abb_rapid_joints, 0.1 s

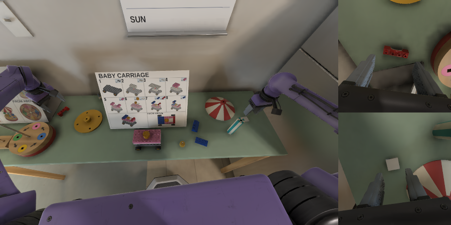R joints 140 91 34 104 -61 -100 42, 427 -489 74, 0 0 -100, -4 100 0, 44. L joints 103 47 45 43 94 83 -157, 606 565 78, 6 11 -99, -85 53 0, 76. Torso joints 693. Base. Camera 120 -9 617, 55 -7 -83, -12 -99 0
T_ROB_R: MoveAbsJ [139.6,90.9,33.6,103.6,-61.2,-100.2,42.0], vmax, fine, tool0;
T_ROB_R: g_MoveTo 43.5;
T_ROB_L: MoveAbsJ [103.5,47.3,45.0,42.5,93.9,82.6,-157.0], vmax, fine, tool0;
T_ROB_L: g_MoveTo 75.7;
Set_torso [693.5];
Set_base [0.0,0.0,0.0];

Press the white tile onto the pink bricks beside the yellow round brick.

T_ROB_R: MoveAbsJ [139.8,92.0,33.7,104.0,-61.7,-101.4,42.4], vmax, fine, tool0;
T_ROB_L: MoveAbsJ [103.5,47.4,45.0,42.6,93.8,82.5,-156.9], vmax, fine, tool0;
Set_base [0.1,0.0,0.0];
